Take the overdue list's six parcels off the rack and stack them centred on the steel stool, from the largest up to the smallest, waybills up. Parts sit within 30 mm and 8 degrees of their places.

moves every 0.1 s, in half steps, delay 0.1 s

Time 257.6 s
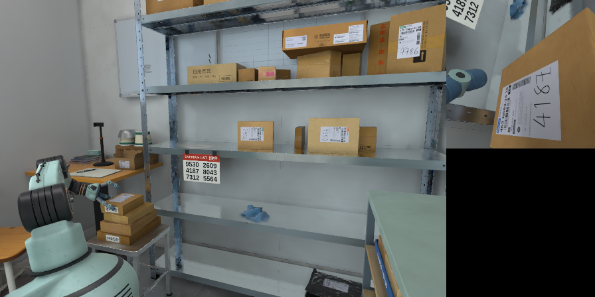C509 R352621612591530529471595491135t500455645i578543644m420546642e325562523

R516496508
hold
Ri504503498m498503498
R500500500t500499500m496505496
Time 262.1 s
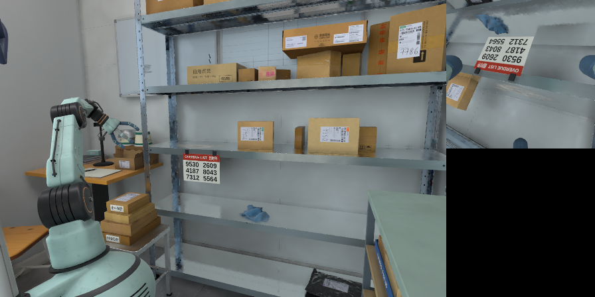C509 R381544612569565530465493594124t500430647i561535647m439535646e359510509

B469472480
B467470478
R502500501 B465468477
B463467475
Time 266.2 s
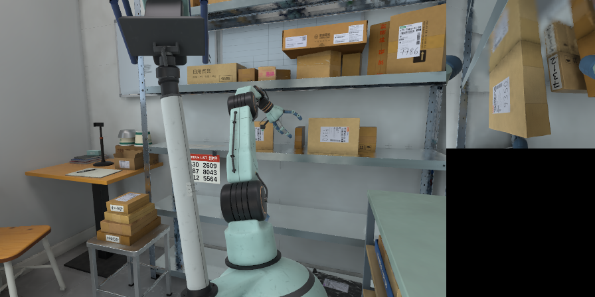C509 R586531597573567513529452583124t500430647i561535647m439535646e518502506

R533474509538514505500
R535478509536512507500
R533480511534510507500
R535482511536510507500
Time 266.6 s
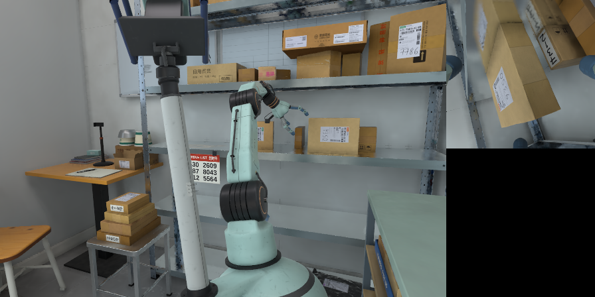C509 R594525599572565523540434563124t500430647i561535647m439535646e521500503

R535482511536510505500
R533482511534510507500
R533482511534510507500
R533482511534510507500
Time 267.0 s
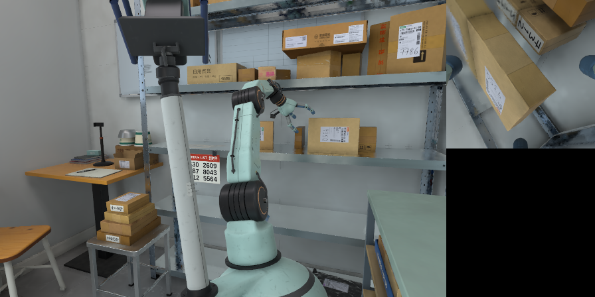C509 R601521601572561533547422541124t500430647i561535647m439535646e523499501

R534482507534510507500
R534482507534510507500
R530482506532510506500
R524484506526506504500
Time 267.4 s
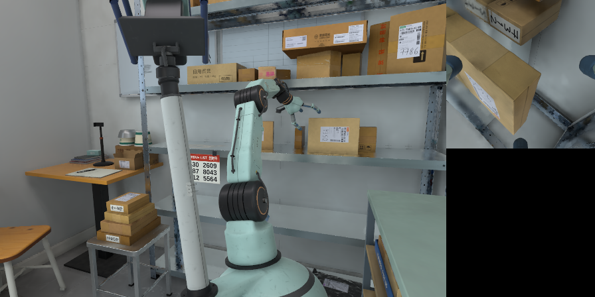C509 R609517603573554542553417516124t500430647i561535647m439535646e525498500

R516488503518504501500
R510494501510502501500
hold
hold
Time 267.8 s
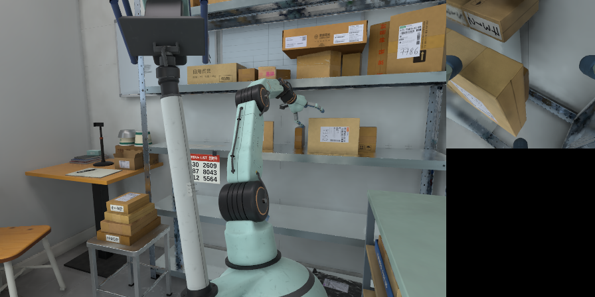C509 R612515604573550546555416505124t500430647i561535647m439535646e526498499

hold
R500504498504502506500
R504506494507506511500
R510504495511506513500
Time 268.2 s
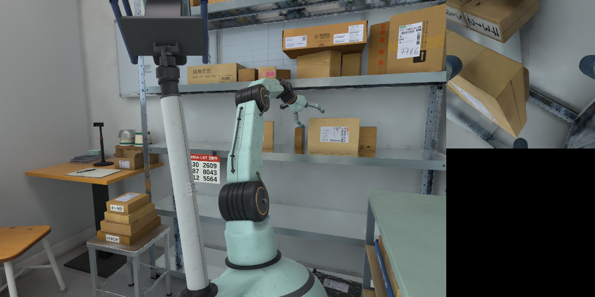C509 R612516603572552546557418503124t500430647i561535647m439535646e526498499

R514500497513506511500
R520490502518506503500
R523480508522506498500
R523478508520504496500
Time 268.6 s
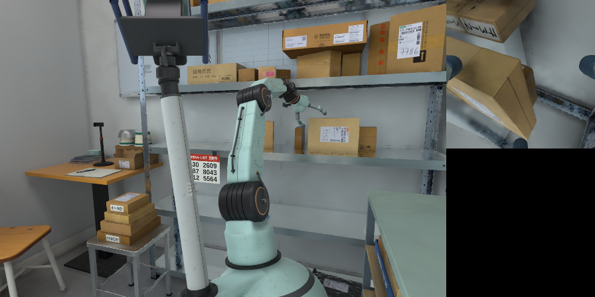C509 R615514603572549549561421490124t500430647i561535647m439535646e527498498

R520482506516502495500
R512490503
hold
R500500502500500498500
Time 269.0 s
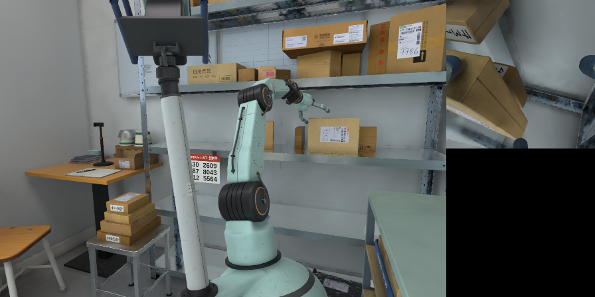C509 R619511604574543552558421482124t500430647i561535647m439535646e528498498

hold
hold
R512500495
R525500490
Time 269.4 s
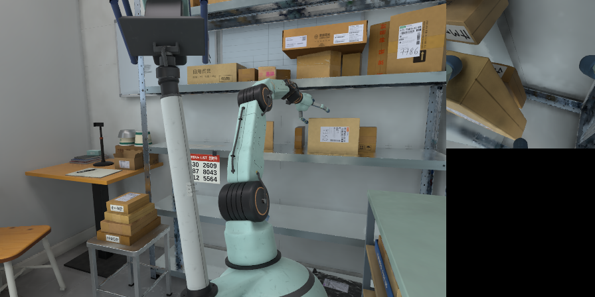C509 R619511604574542552558420482124t500430647i561535647m439535646e528498498

R537500485
R541500483
R543502483
R543502485t500502500
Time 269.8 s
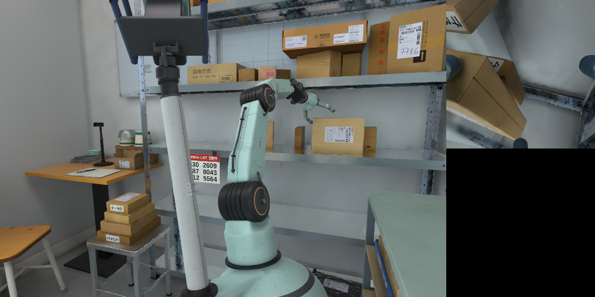C509 R626511601574542552558421482125t500429647i561535647m439535646e532498498

R541500485
R541498483
R543500483t500502500
R543500483
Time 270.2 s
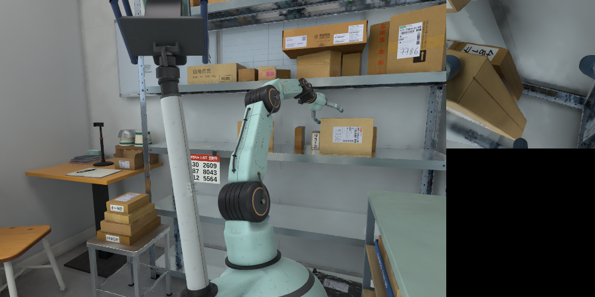C509 R635511597574542552558421482125t500429646i561535647m439535646e536499497

R541500483
R541500483t500502501
R537500487
R531500488
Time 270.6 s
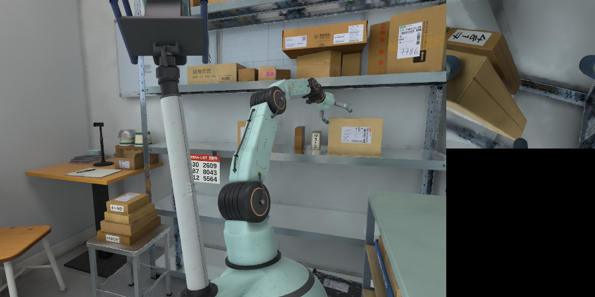C509 R644511594574543552558421482124t500430646i561535647m439535646e541501497

R517500493
R506500498
Rt500502500
hold
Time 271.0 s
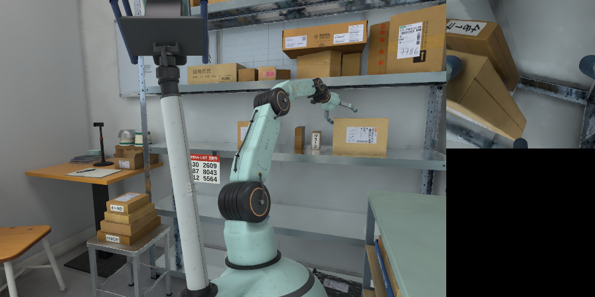C509 R647511593574542552558421482124t500430647i561535647m439535646e543501497

R498500498t500501500i495497500m506497500
R490500495t500499500i490494500m511494500
R481500492t500499500i490494500m511494500
R471504492502502502500i490494500m505497500
R465508489502502504500t500510501i493496501m508496501
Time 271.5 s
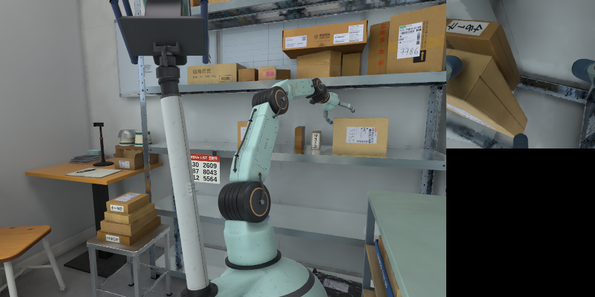C509 R644511592574542552558421482110t500430647i552530647m449529646e539499495

R457514489502500506500t500505500i496498500m504498500
R451522490503502510500t500513500
R448528498505504516500t500504500i495497500m505497500
R447532508506504523500t500515500i481489498m519489498
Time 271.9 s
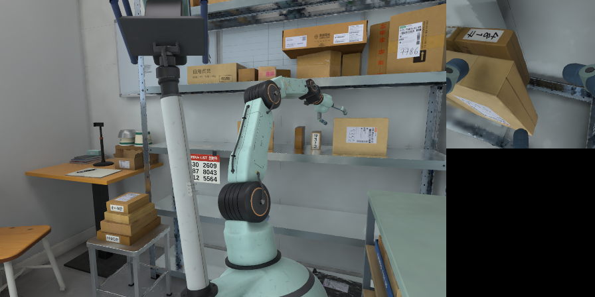C509 R635515590573545552562425479096t500440647i546527647m454527647e531494492

R450530520508502527500t500503500i501500500m499500500
R454532531508502527500i504502500m496502500
R457534543510500527500t500499499i511506500m489506500
R462536555512498527500
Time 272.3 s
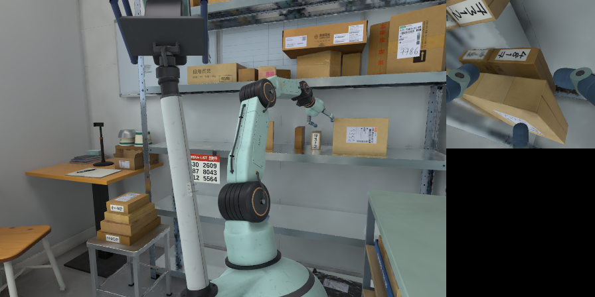C509 R624522595565554554574439473087t500445647i543525647m457525647e530495494

R460540571516498529500
R462548579518498531500i501501500
R462544581520496532500
R466538576520496530500
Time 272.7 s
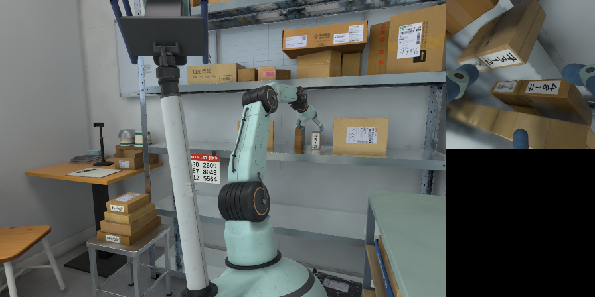C509 R615532611551560561586460467091t500446646i547527646m453527646e534502502

R473528558516498521500
R483518537511498515500
R491508517
hold
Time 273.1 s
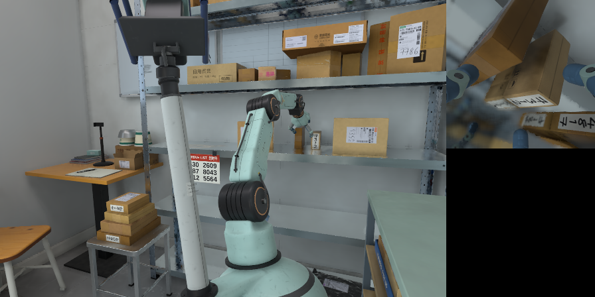C509 R610537622542560568591477465092t500447646i547527646m453527646e537507507

hold
hold
R495508510504500506500
R490514519505500510500
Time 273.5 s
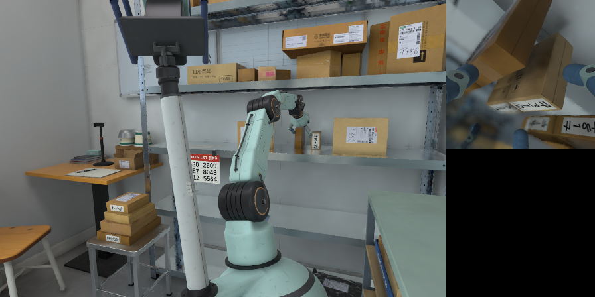C509 R610537623541560569591479465092t500447646i547527646m453527646e537507507

R488518527507502513500
R488514529509502513500
R494508530511502513500
R504504526511504513500
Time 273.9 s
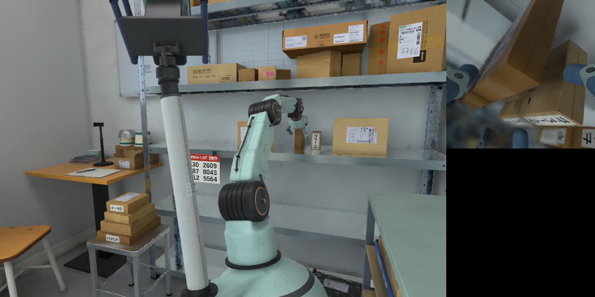C509 R607540629536559572592490462092t500447646i547527646m453527646e539512510

R508504523509504511500
R508506521509502509500
R514514527512500505500
R518518531512500501500
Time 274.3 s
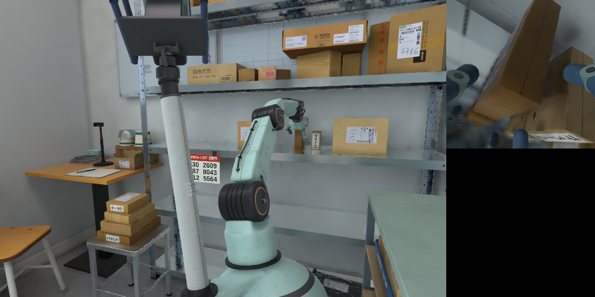C509 R610542635534556576592499460092t500447646i547527646m453527646e543517513

R516518531510500499500
R508512525510498497500
R503504514
R502500504
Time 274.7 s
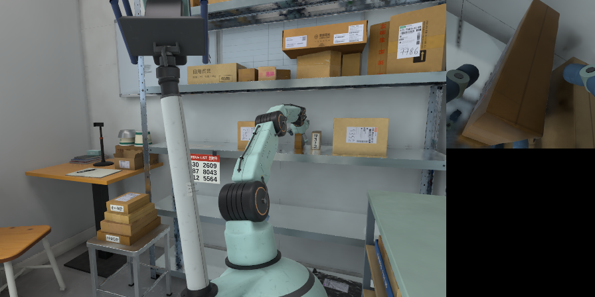C509 R612545640534550580592500461092t500447646i547527646m453527646e545522516

hold
hold
Rt500518500i488493500m512493500
Rt500513503i491495502m509495502
Rt500513502i491495502m508495502
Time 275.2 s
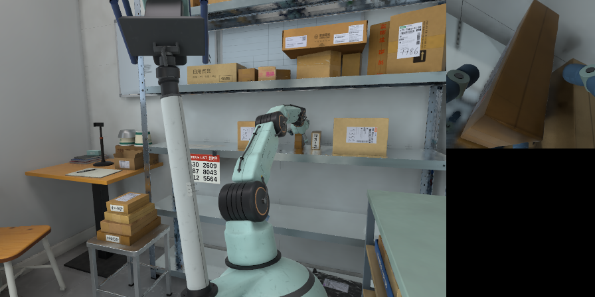C509 R612545640534550580592500461079t500455647i542524647m458524646e546522516

Rt500513501i492495501m508496502
Rt500515500i490494500m509495501
Rt500515500i490494500m510494500
Rt500516499i490493500m510493500
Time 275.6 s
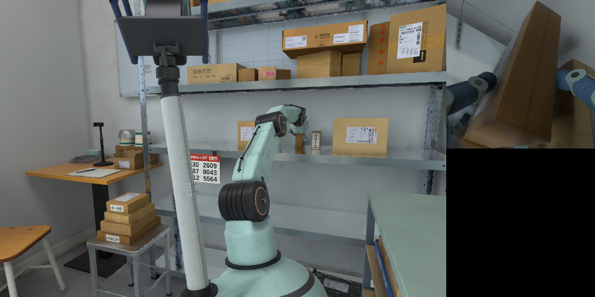C509 R612544640534550580592500461059t500467649i534521648m466521649e546522516

R500500500t500517497i491491499m510491499
Ri492490498m508491498
Ri493489498m506490498
hold
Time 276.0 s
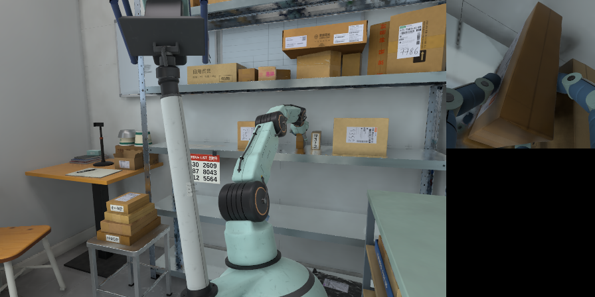C509 R612544640534550580592500461055t500469651i531521650m469521650e546522516

Ri494489499m504491499
hold
hold
R500502502
hold
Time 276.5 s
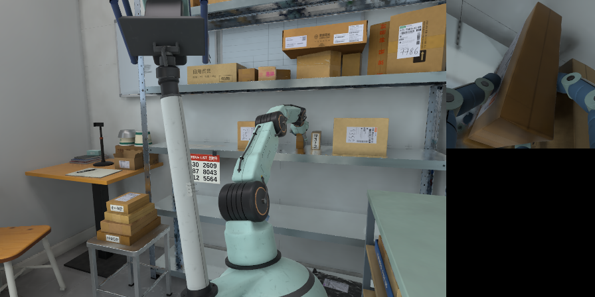C509 R612544640534550580592500461055t500469651i531521650m469522650e546522516

R500502502
hold
hold
R492492497496500496500
R487484493493498491500
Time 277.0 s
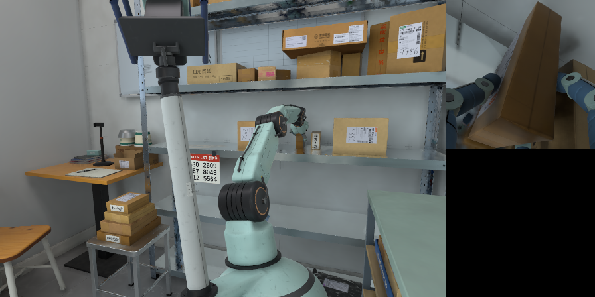C509 R612544640534550580592499461055t500469651i531521650m469522650e545522516

R481474488491496487500
R479470486489496485500
R475470484487498483500
R475470482485498481500
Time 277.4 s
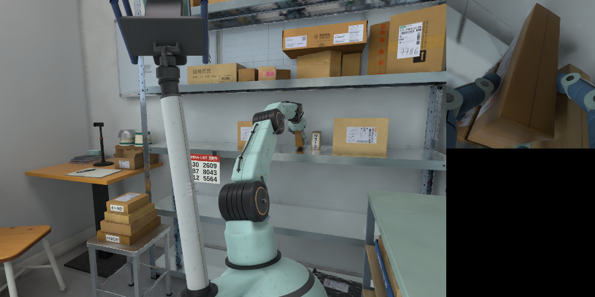C509 R608539638537553576592488463055t500469651i531521650m469522650e541518515

R475472480483498481500
R474472478481498481500
R470478476480496478500
R470482472476496478500
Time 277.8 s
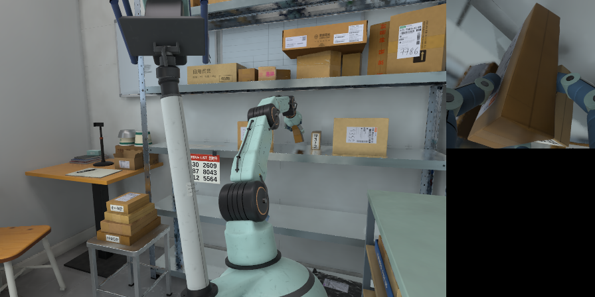C509 R602534633544557570590470468055t500469651i531521650m469521650e535513513

R468484469474498478500
R468486469474500478500
R468490469473500480500
R466490467473498480500
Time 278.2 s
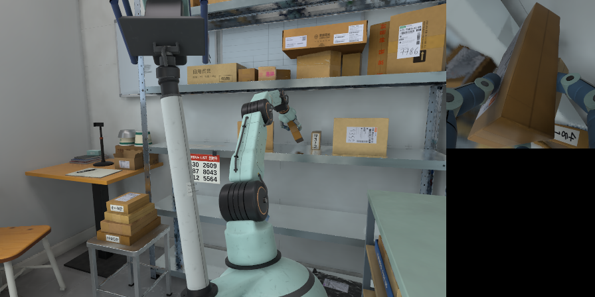C509 R596531627552562559584450478055t500469651i531521650m469521650e529509511

R466492467473498480500
R462490469471498480500
R462494469471500482500
R460494469471500482500
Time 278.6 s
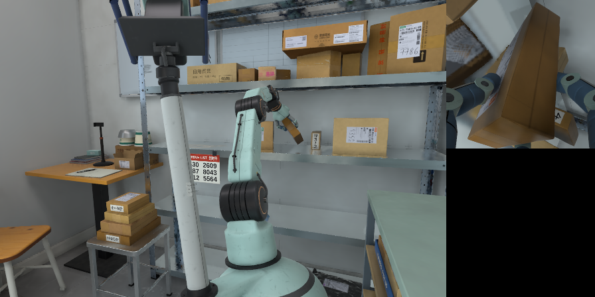C509 R588529620560565546576436492055t500469651i531521650m469521650e523506510

R460496469471500482500
R458498469469500480500
R456498469469500480500
R456498469469498482500
